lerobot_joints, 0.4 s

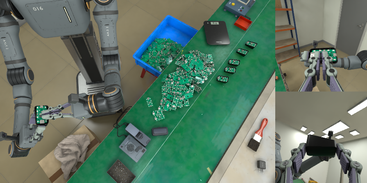R joints 41 0 49 136 -106 -91, 551 -68 489, -27 67 69, 96 17 21, 66. L joints 38 -3 94 80 -94 134, 547 -27 517, 3 -99 -13, -100 -4 5, 2. Torso joints 809. Camera 763 239 1135, -37 7 -93, 17 99 1
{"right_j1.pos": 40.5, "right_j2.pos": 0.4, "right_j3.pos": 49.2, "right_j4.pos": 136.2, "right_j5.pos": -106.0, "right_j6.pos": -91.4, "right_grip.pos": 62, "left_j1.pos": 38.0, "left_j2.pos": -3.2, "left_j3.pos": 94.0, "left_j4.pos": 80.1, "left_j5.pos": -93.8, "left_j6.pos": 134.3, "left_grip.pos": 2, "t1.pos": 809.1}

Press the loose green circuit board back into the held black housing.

{"right_j1.pos": 40.4, "right_j2.pos": 0.2, "right_j3.pos": 49.7, "right_j4.pos": 136.3, "right_j5.pos": -105.5, "right_j6.pos": -91.3, "right_grip.pos": 53, "left_j1.pos": 38.2, "left_j2.pos": -3.4, "left_j3.pos": 93.3, "left_j4.pos": 79.7, "left_j5.pos": -93.9, "left_j6.pos": 133.9, "left_grip.pos": 0, "t1.pos": 809.2}
